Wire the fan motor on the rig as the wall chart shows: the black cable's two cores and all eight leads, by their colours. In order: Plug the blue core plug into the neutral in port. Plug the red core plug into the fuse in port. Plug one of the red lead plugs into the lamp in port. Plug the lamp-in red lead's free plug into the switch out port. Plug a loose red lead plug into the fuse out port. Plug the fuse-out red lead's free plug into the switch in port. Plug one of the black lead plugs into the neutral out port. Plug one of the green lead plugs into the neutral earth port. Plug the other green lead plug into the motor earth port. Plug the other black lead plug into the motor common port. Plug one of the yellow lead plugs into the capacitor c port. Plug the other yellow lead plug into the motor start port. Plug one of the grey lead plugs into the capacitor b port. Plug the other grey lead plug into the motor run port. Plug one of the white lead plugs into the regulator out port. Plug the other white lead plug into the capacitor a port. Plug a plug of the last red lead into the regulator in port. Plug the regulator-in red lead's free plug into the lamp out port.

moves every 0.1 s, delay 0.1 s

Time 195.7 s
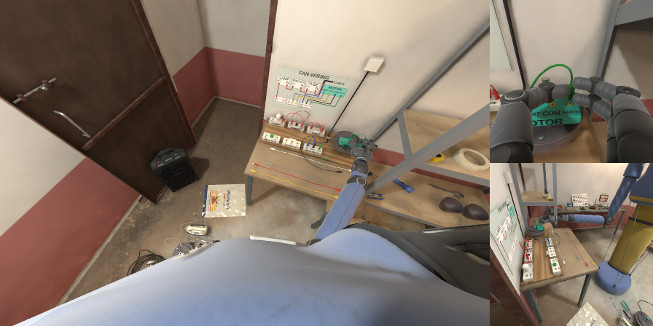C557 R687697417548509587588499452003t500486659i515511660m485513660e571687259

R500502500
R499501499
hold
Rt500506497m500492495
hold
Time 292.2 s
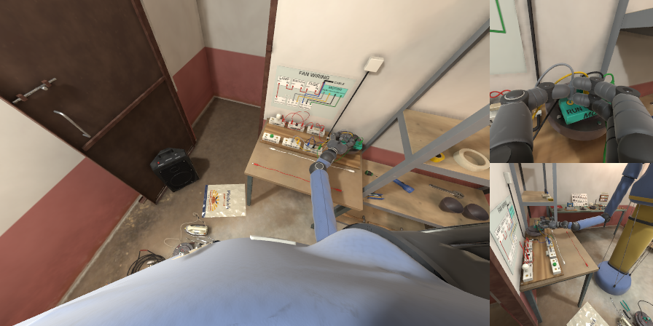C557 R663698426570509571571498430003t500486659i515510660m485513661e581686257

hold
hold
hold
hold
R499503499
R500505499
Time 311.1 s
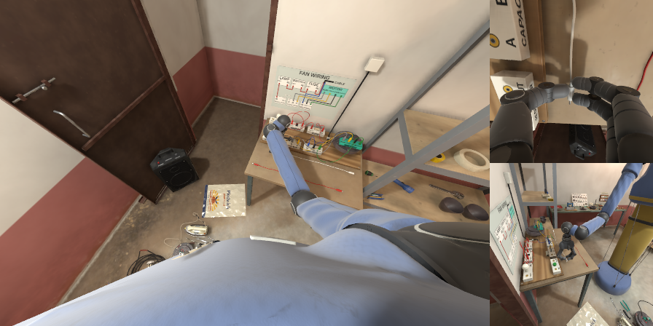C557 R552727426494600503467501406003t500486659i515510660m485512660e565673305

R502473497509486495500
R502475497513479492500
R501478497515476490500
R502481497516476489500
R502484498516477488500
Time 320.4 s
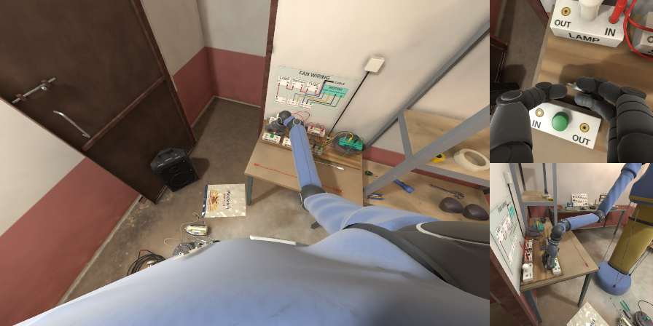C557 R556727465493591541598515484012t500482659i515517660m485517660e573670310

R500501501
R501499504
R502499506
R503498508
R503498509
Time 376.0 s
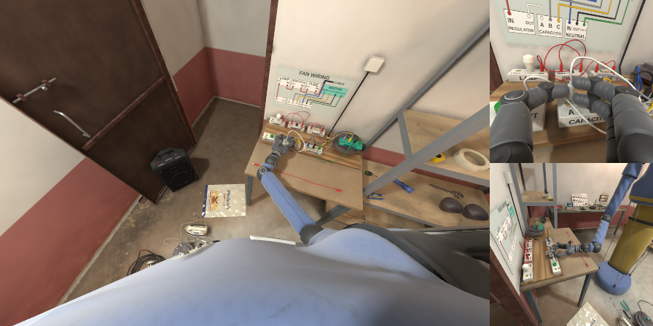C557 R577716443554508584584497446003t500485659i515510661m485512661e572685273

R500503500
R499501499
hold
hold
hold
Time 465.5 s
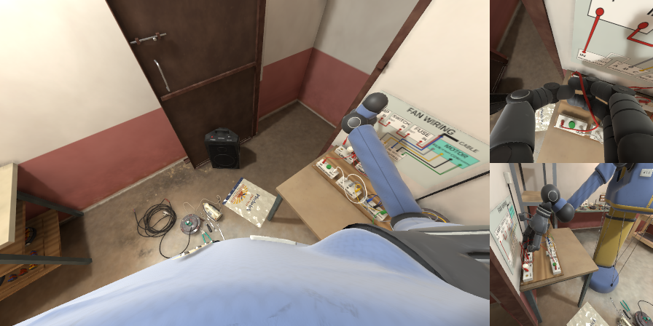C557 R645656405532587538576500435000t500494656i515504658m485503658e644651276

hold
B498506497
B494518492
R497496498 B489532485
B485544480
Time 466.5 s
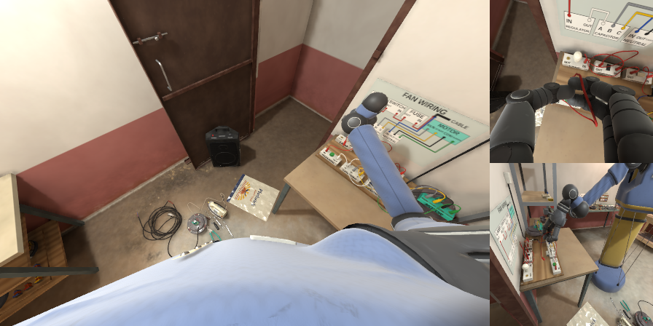C557 R646655406533586538576500435000t500494656i515504658m485503658e644651276

B493521491
hold
hold
hold
hold
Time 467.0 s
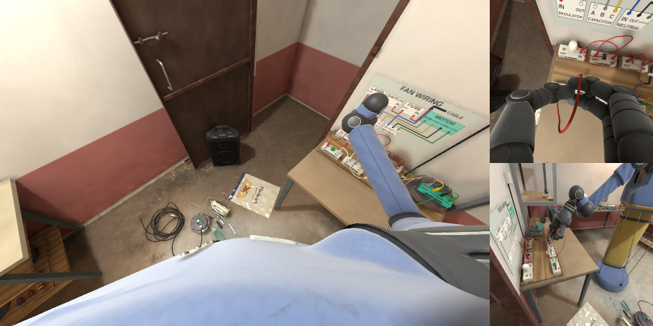C557 R646657406532587538576500435000t500494656i515504658m485503658e644651276

hold
hold
hold
hold
hold
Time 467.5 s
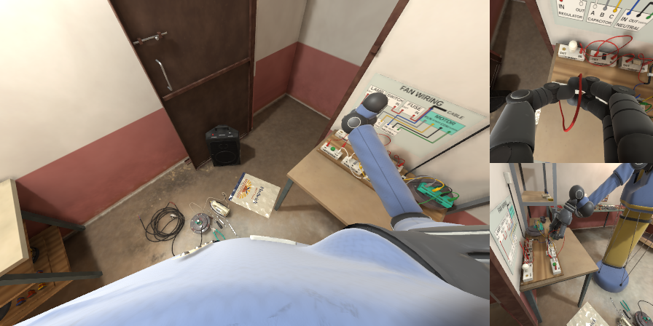C557 R645656405533587538576500435000t500494656i515504658m485503658e645651277

hold
hold
hold
hold
hold
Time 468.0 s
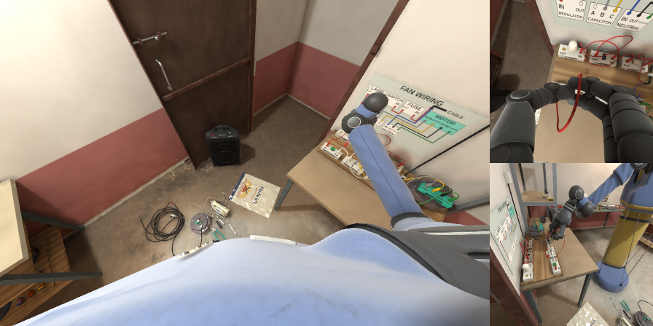C557 R645656405533587538576500435000t500494656i515504658m485503658e644651276

hold
hold
hold
hold
hold
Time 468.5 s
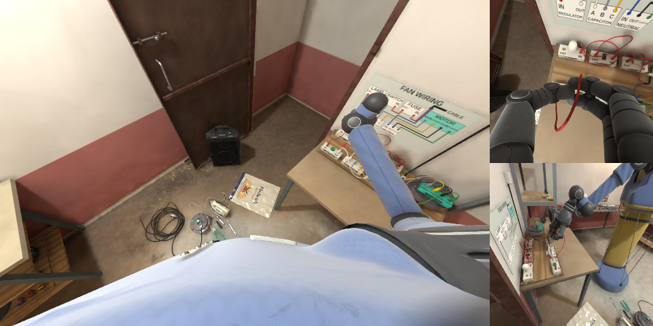C557 R645656405532587538576500435000t500494656i515504658m485503658e644651276

hold
hold
hold
hold
hold
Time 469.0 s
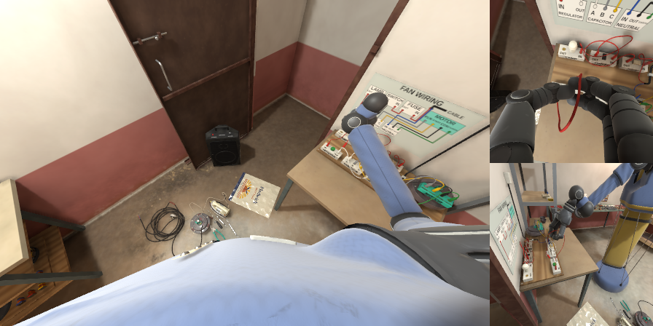C557 R645656405533587538576500435000t500494656i515504658m485503658e644651276

hold
hold
hold
hold
hold
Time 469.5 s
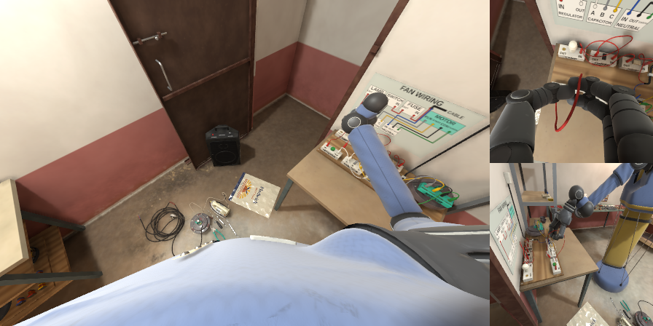C557 R645656405533587538576500435000t500494656i515504658m485503658e644651276

hold
hold
hold
hold
hold
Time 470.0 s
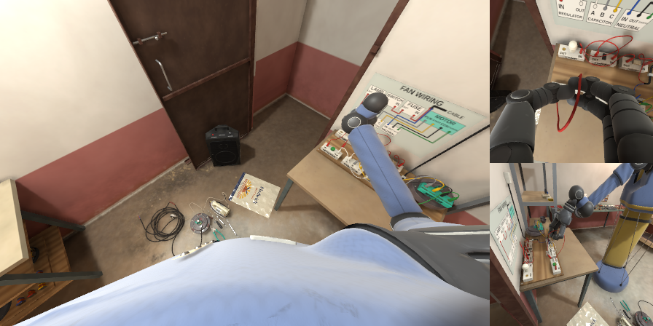C557 R645656405533587538576500435000t500494656i515504658m485503658e644651276

hold
hold
hold
hold
hold
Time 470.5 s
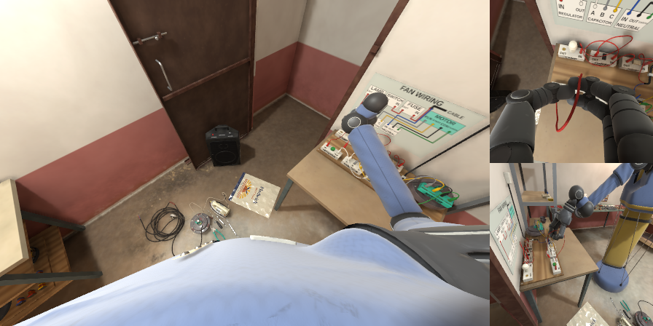C557 R645656405533587538576500435000t500494656i515504658m485503658e644651276

hold
hold
hold
hold
hold
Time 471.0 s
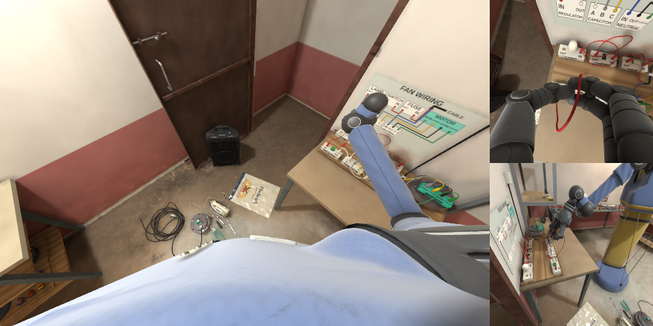C557 R645656405533587538576500435000t500494656i515504658m485503658e644651276

hold
hold
hold
hold
hold
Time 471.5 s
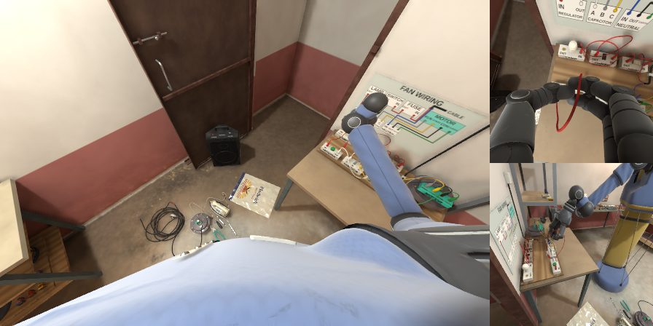C557 R645656405533587538576500435000t500494656i515504658m485503658e644651276

hold
hold
hold
hold
hold
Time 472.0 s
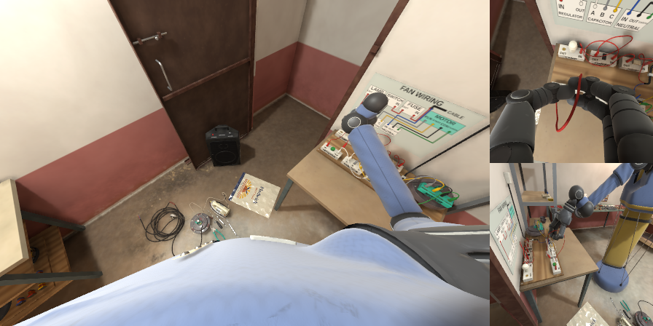C557 R645656405533587538576500435000t500494656i515504658m485503658e644651276

hold
hold
hold
hold
hold
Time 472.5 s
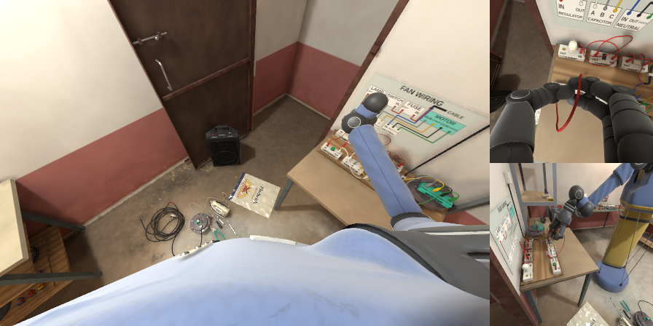C557 R645656405533587538576500435000t500494656i515504658m485503658e644651276

hold
hold
hold
hold
hold
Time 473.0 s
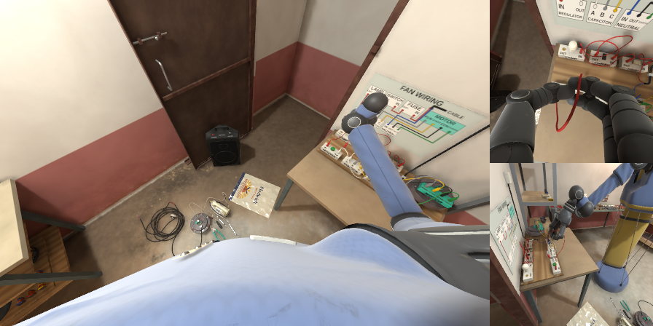C557 R645656405533587538576500435000t500494656i515504658m485503658e644651276

hold
hold
hold
R491487496500499500500e494505501
R483476492499498501500e499501500
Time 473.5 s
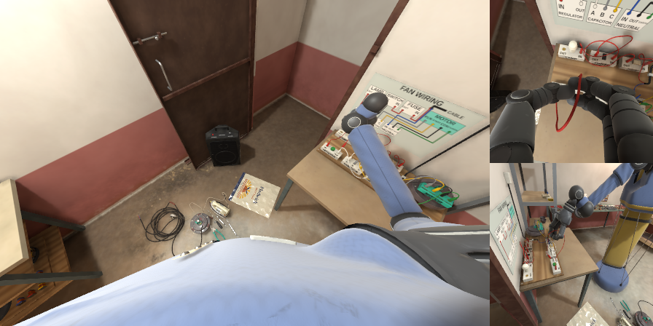C557 R645656405532587538576500435000t500494656i515504658m485503658e644651276

R475476477499498501500
R470483462499497501500e507502476
R471494450499497501500e495516462
R474504446499498501500e490520454
R481514446499499501500
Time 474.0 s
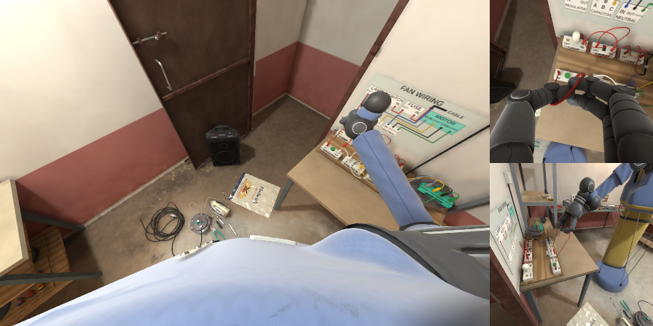C557 R632649389530588538579500439000t500494656i515504658m485503658e647652262

R488522447499498501500
R495529449i500493497
R500532452499499500500e486513442
R504530460e482514449
R506526469500499500500t500509494i500493496e477516460
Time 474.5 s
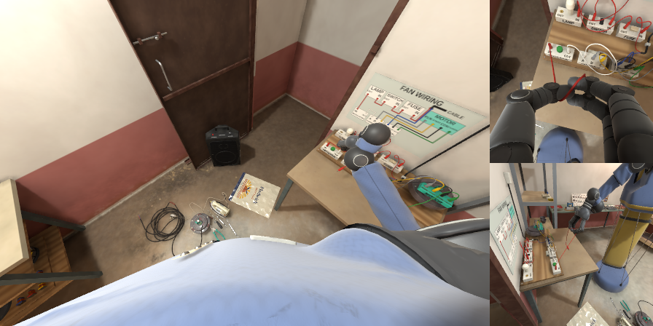C557 R628663364528588538580500441000t500494657i515503659m485503659e642658233

R506518479e478514473
R504512485t500510494m500492496e481512483
R501513491e479513489
R498517495e475516493
R495520499e471518496
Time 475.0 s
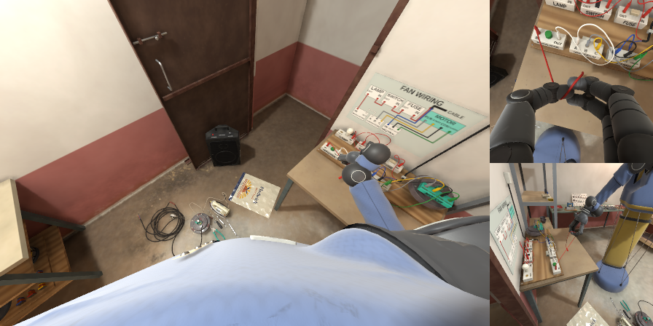C557 R631674356528588538580500441000t500494658i515503659m485502659e633664223

R493521503e470519500
R491522507i500493496e470519504
R489522511e471518507
R487522513e471517509
R486522513e471517510
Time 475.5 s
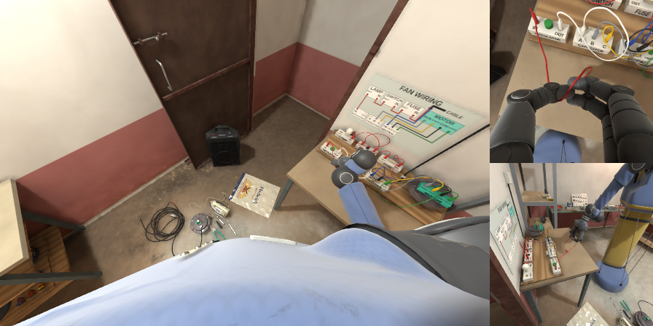C557 R628686361528588538581500441000t500494657i515503659m485503659e621671226

R486520513e471516509
R485518513e471516510
R486515512e473514509
R488513510m500492495e473513508
R492507506e479509505
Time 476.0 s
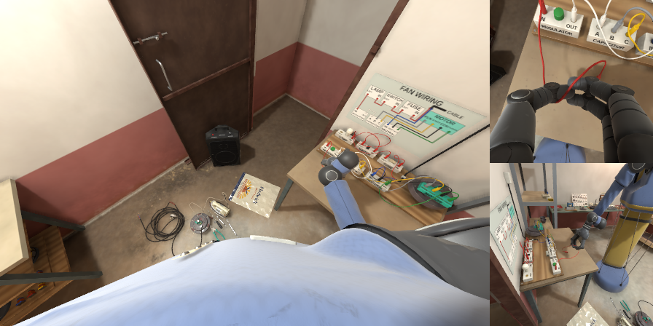C557 R622697367528588538581500441000t500494657i515503659m485503659e612677230

Re486506502
hold
hold
hold
hold
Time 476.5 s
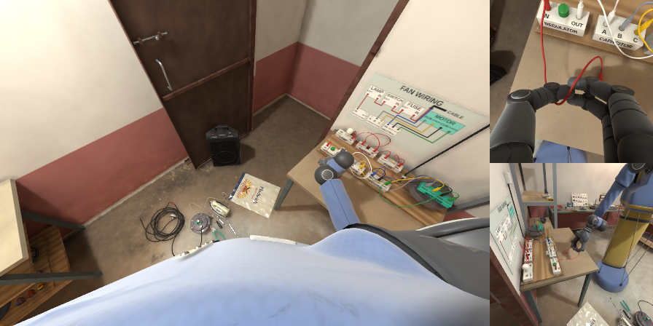C557 R621699369528588538581500441000t500494657i515503659m485503659e610677231

hold
hold
hold
hold
hold
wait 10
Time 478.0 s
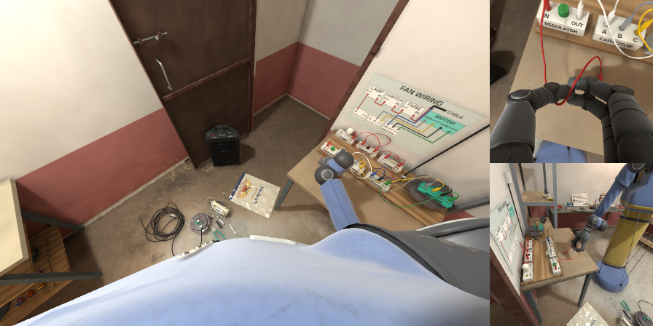C557 R621699369528588538581500441000t500494657i515503659m485503659e610677231

hold
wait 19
R499500499502506503500t500508495i500495497m500494496
R499503500504513505500t500496499i500507500m500506499
R499504500505516506500t500479503i500521502m500521501e487505504
R500503500505516506500t500473503i500525501m500526501e481506502
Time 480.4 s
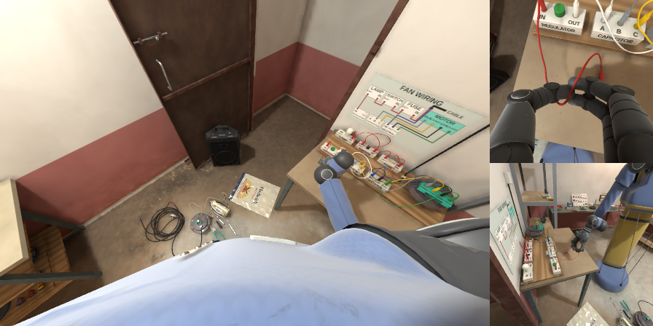C557 R621700369528588538573506432000t500492657i515507659m485506659e608678232

R499504499505516507500t500475503i500524501m500525501e474509500
R499504500505516507500e476508501
R500504500505516507500m500508500e477508501
R499504500505516507500e475508501
R499504500505516506500t500500499e476507502
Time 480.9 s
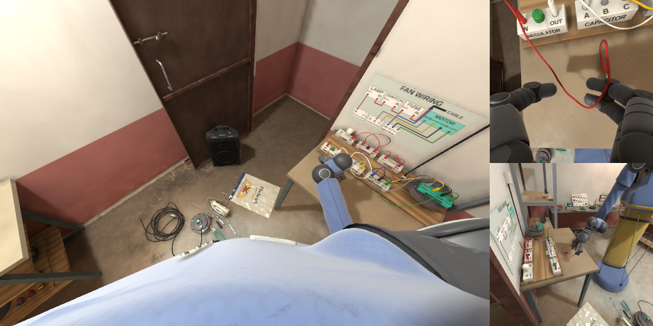C557 R621703369527588538551520417047t500464660i515533660m485534660e600681232

R499503500505515506500e477506502
R499501499503510504500
hold
hold
hold
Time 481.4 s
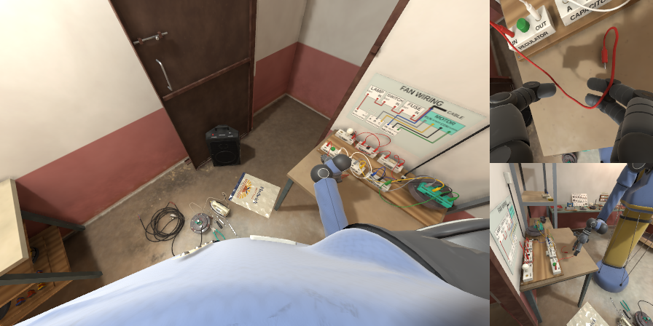C557 R621705369527588538531529410048t500464659i515534660m485535660e594683232

hold
R499498500
hold
hold
hold
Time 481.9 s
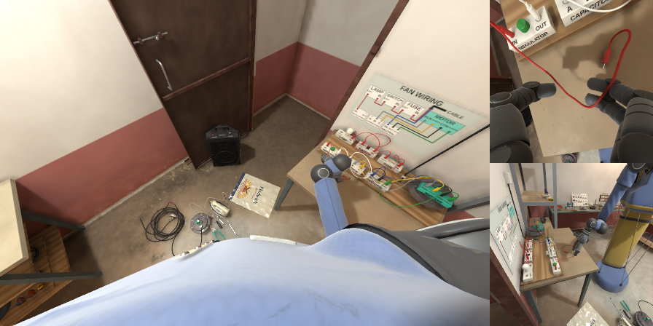C557 R621705369527588538531529410048t500464659i515534660m485535660e594683232

R497497501498499499500t500499501i500503504m500503504
R497499500496499499500t500496509i500511517m500511517
R500502497494500498500t500483517i500513515m500512515
R497503496492500498500e560472512
R497502496491500498500i500508504m500508504e555471516
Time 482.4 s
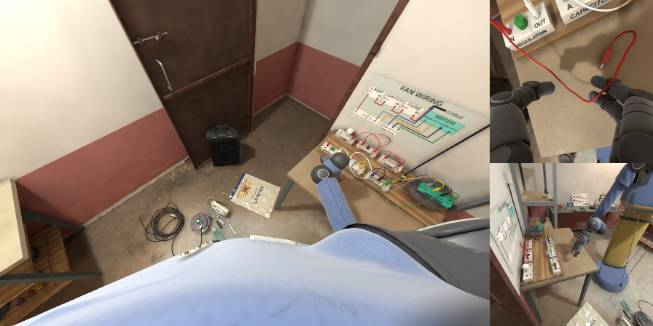C557 R621706369530590532532522408072t500453673i515547675m485547675e622672235

R496502497490500499500e538478519
R496502497490500499500e527483520
R496502497490500499500t500499499e519487520
R495502497491500499500e513490518
R493501494e506495508
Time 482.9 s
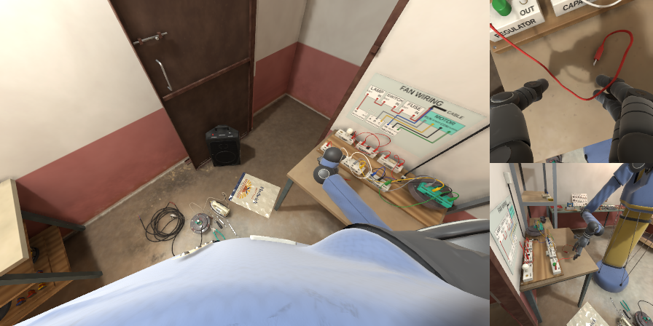C557 R619709367533593517532506406085t500446677i515553678m485553678e638661244

R492500491498500500500e501499499
R490500489e499501494
R490499490e500500494
R491498491e500500495
R492498493e500501496
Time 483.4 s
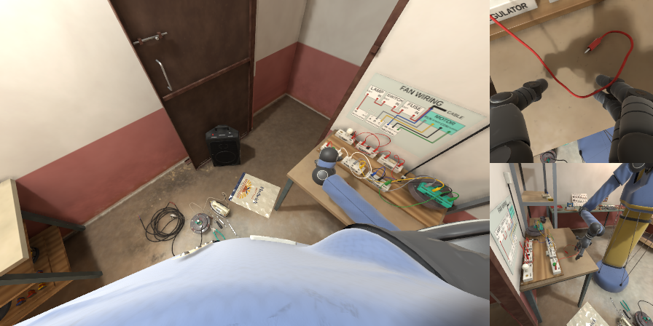C557 R615710363534593513532501405086t500445676i515553678m485553678e643658245

R495498496e498502497
Re496503498
hold
hold
hold
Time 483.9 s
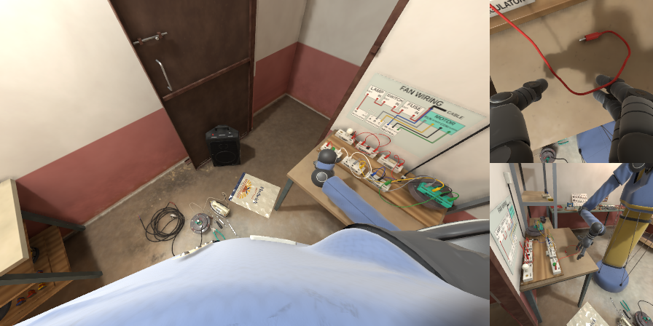C557 R613710362533593513532501405086t500445676i515553678m485553678e644657245

R494498494499500504500
R489498490498500507500
R487498487497500509500
R488497487497500508500
R489493487498500505500
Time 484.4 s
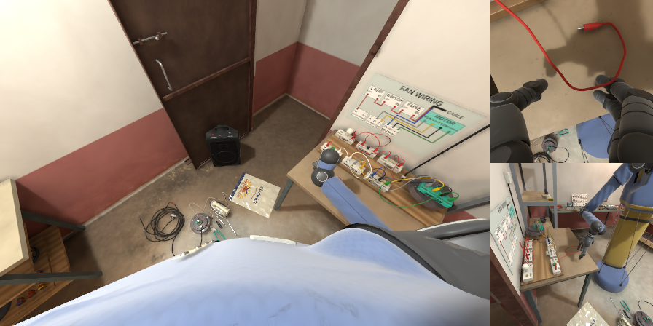C557 R609710358523597510532502405086t500445676i515553678m485553678e635664240

R492487488
R496479490
R499476494
R499482497
hold
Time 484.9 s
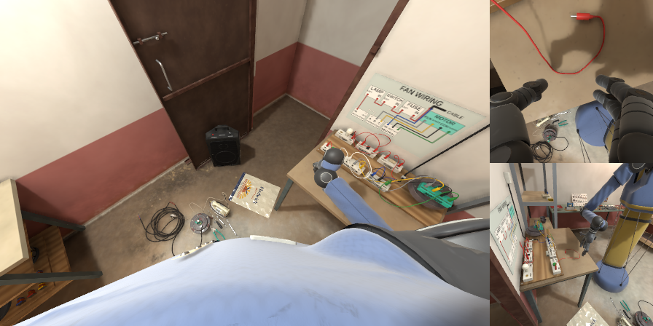C557 R607702353521597509532502405086t500445676i515553678m485553678e641659240

R499498499
hold
hold
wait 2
R500489500499496500500t500509497i500492498m500492498e489508494
R501480500498489499500t500512491i500488492m500488492e472521484
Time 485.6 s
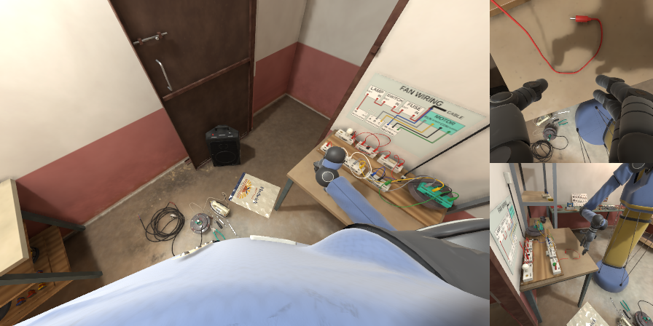C557 R607701353521597509533502406085t500446676i515553678m485553678e640660239

R503480499495474497500t500512490i500488490m500488490e469522482
R503486499493460496500t500513486i500487485m500487485e478515487
R504489500492453495500t500511490i500489489m500488489
R504491500492453495500i500490493m500489493
R505491501492454495500t500503498i500491498m500491498
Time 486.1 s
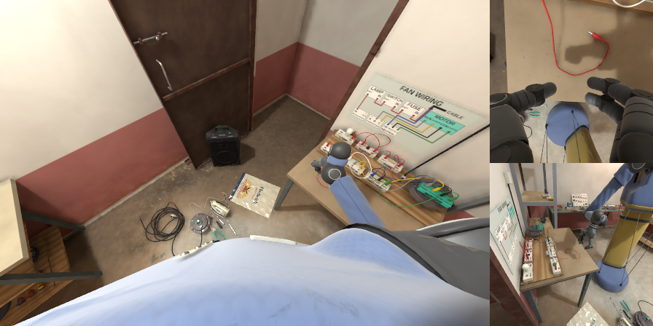C557 R609693353521597510580489442042t500467660i515532661m485532661e630667233

R506491501492454495500t500502499i500494499
R506491500492454495500t500503500i500495500m500495500e482510494
R507491500492454495500t500506500i500495500m500495500e481510495
R508492501492455495500e480511496
R508493501492456495500t500504500m500498500e477512498
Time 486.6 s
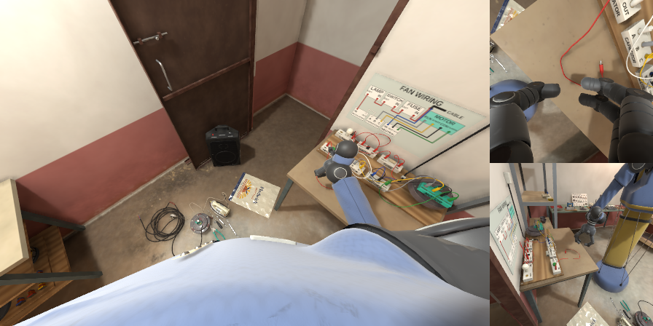C557 R613689354520597513595477523027t500473658i515523660m485522660e620673230

R509493501493456495500t500503500e477512499
R510493501493456495500t500500501e477511501
R510494501493456495500t500501499i500497499m500498499e476511503
R511495501492456495500t500501500i500499500m500499500
R512496501492456495500t500502500i500501500m500501500
